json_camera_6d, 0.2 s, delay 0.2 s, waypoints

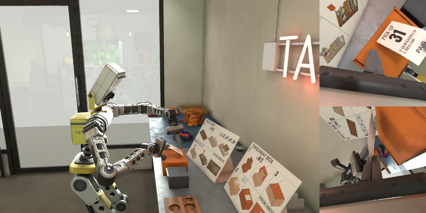R 49 249 1586, 59 5 80, -33 92 19, 0. L 127 246 1680, 26 94 -23, -87 12 -47, 0. Base. Camera 757, -2 -97 -22
{"right": {"position": [0.049, 0.249, 1.586], "rotation": [0.733, 0.378, -0.565, -0.331, 0.925, 0.189], "gripper": 0.000}, "left": {"position": [0.127, 0.246, 1.680], "rotation": [0.417, -0.325, -0.849, -0.872, 0.119, -0.475], "gripper": 0.000}, "base": [0.000, 0.000, 0.000]}

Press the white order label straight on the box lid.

{"right": {"position": [0.050, 0.259, 1.588], "rotation": [0.733, 0.377, -0.566, -0.331, 0.925, 0.189], "gripper": 0.000}, "left": {"position": [0.127, 0.246, 1.679], "rotation": [0.417, -0.321, -0.851, -0.874, 0.117, -0.472], "gripper": 0.000}, "base": [0.000, 0.000, -0.001]}
